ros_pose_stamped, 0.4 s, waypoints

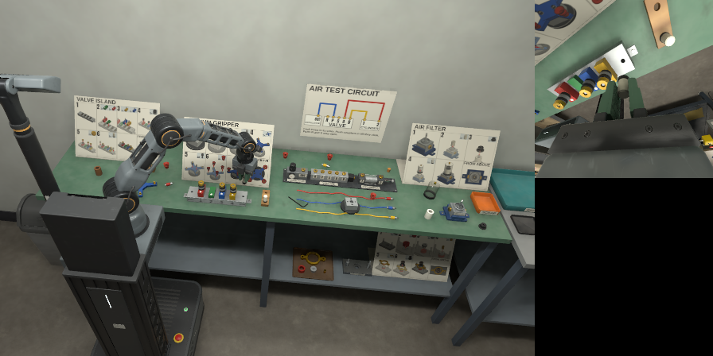R 328 -432 150, 0 0 -100, -32 -95 0, 17. Base. Camera -922 -566 1323, 73 2 -68, 8 -100 5
pose: {position: {x: 0.3282, y: -0.4318, z: 0.1502}, orientation: {x: -0.987, y: 0.161, z: 0.000, w: 0.001}}
gripper: {position: 0.0167}
base: {forward: 0.0000, left: 0.0000, turn_left: 0.000}

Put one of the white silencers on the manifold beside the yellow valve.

pose: {position: {x: 0.3257, y: -0.4268, z: 0.1342}, orientation: {x: -0.996, y: 0.091, z: 0.000, w: 0.000}}
gripper: {position: 0.0095}
